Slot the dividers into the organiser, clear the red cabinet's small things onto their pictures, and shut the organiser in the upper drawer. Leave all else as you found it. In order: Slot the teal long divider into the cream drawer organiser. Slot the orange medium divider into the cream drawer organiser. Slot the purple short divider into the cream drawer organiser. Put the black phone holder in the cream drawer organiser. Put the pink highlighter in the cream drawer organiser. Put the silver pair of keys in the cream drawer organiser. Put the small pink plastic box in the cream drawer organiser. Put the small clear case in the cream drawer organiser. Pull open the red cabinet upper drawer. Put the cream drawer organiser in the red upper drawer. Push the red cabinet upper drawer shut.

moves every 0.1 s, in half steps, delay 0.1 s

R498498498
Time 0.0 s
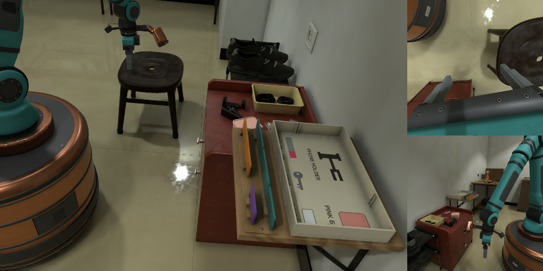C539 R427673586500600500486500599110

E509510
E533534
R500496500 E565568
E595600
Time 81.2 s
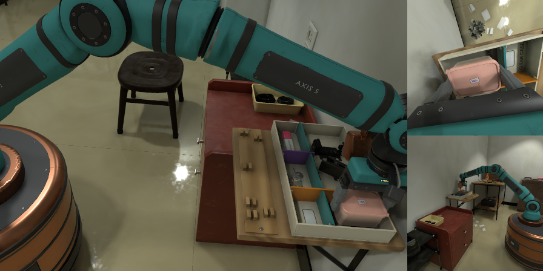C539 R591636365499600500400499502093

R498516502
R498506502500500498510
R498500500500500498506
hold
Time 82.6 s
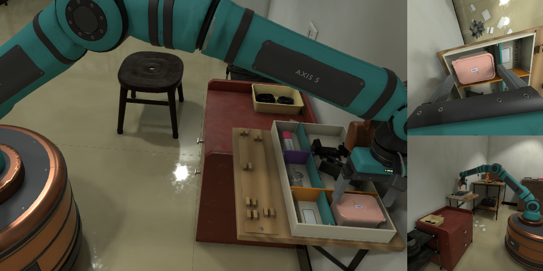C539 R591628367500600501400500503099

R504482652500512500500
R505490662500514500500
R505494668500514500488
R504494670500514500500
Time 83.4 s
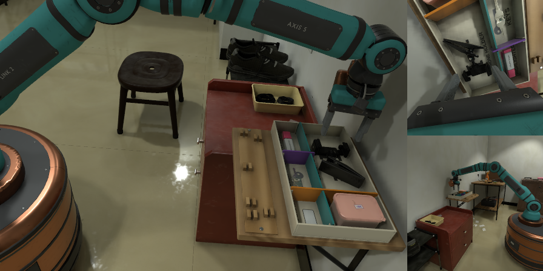C539 R593623417500600500402500518075

R505518666502514500487
R503532661502514500500
R503546658500514500500
R504564650500514500500
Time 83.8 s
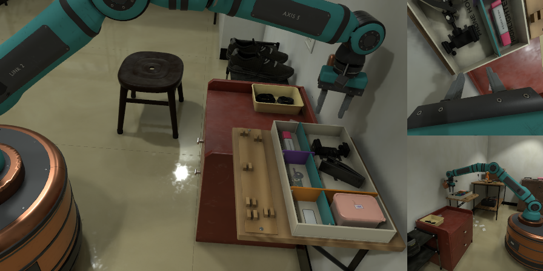C539 R594626444500600500403500526050

R504578645502514499500
R503590637502514499500
R503596632502514499500
R502600631502514499500
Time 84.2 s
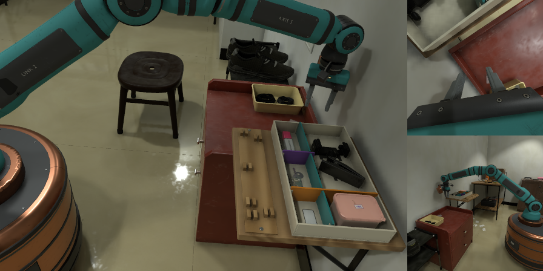C539 R595638468500600500406500533050

R504600629502514499500
R503598626500512500500
R503592620500512500500
R502584602499510498500
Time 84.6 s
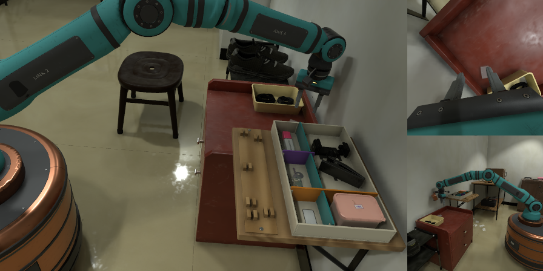C539 R596655489499600500409499541050

R501574583501508497500
R499560554502506499500
R498544532502504499500
R500526513
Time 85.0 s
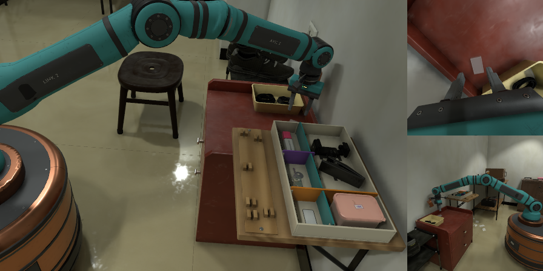C539 R596668504500600500411500545050

hold
R498502501
hold
hold
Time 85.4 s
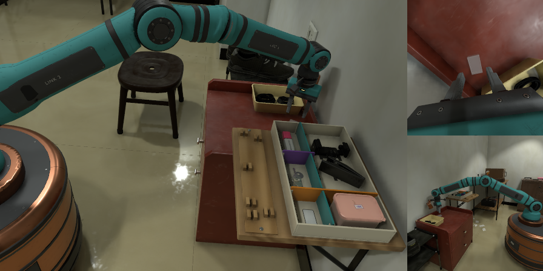C539 R596672506500600500411500546050

hold
R499496498
hold
R500496496
R499496494
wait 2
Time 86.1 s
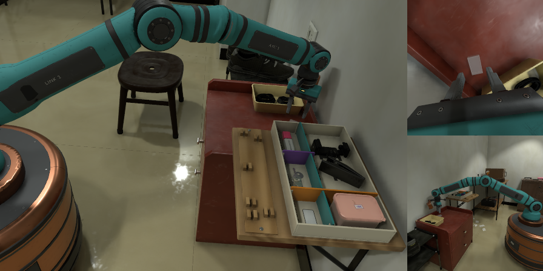C539 R596672506500600500411500546050

hold
R500514500
R498532501
R498554501
R498564501
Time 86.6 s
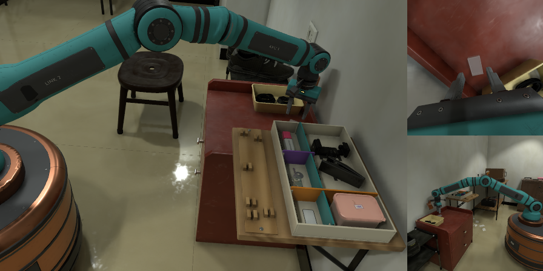C539 R596674506500600500411500546050

R498558501
R498544501
R497526499
hold
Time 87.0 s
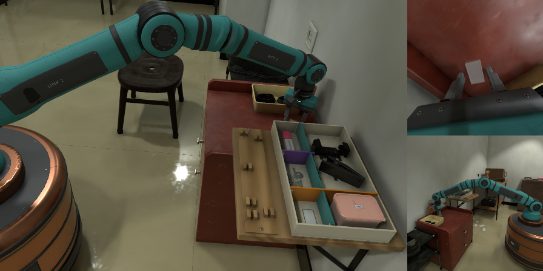C539 R596684506500600500411500546050

hold
hold
R499496498500500500460
R499496498500500500460
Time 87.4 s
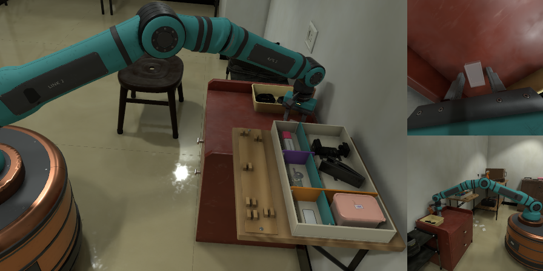C539 R596686506500600500411500546050

R500496500500500500460
hold
hold
hold
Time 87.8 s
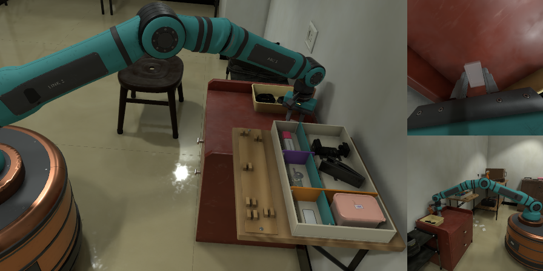C539 R596686506500600500411500546033

R497478499
R497458499
R499428498
R499404498
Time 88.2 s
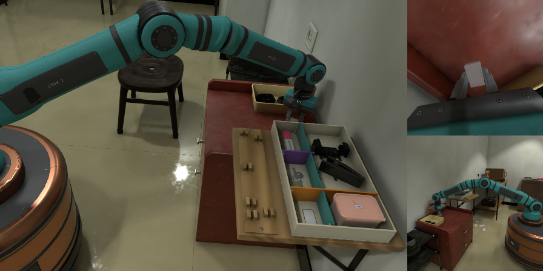C539 R596682506500600500411500546033

R499380498500496500500
R499360498500494500500
R499346498500492500500
R497338495500490500500
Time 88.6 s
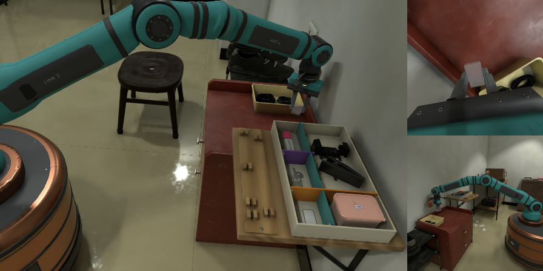C539 R596664506500600500410500544033

R494336483500488500500
R490342465500488500500
R482362429500486500500
R476390397501486502500
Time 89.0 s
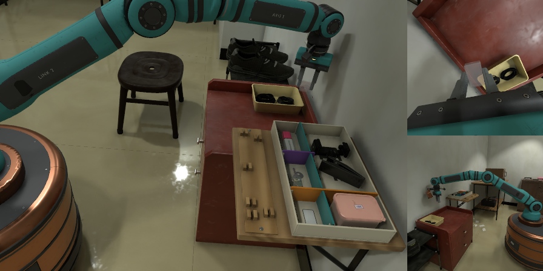C539 R596638503500600500408500538033

R470426367501486502500
R465458351500488500500
R463480341500488500500
R462490338500488500500
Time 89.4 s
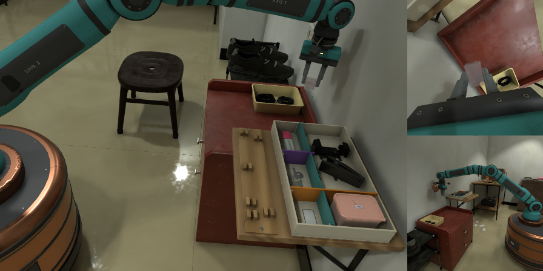C539 R591627482500600501405500531033

R463494338500488500500
R462498338500488500500
R463498338498488501500
R462498338498488501500
